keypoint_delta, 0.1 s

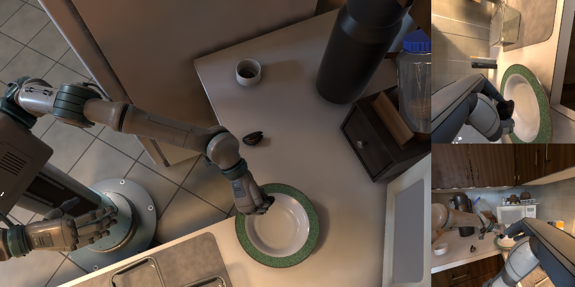R -335 704 170, 42 63 65, 91 -31 -29, 93, tips 15 -10 122, 21 103 119, 4 105 123, -13 105 119, -28 101 98. L 55 876 205, 63 78 -3, 6 -1 100, 10, tips 13 -21 122, 16 -61 122, 7 -33 70, -8 -29 64, -17 -31 57. Camera 1889, -7 91 41, 100 8 0

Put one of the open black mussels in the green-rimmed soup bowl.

R500500500500500500500500500 L510531484500500474498499495t502483496i502516495m500500500r500500499l501500500
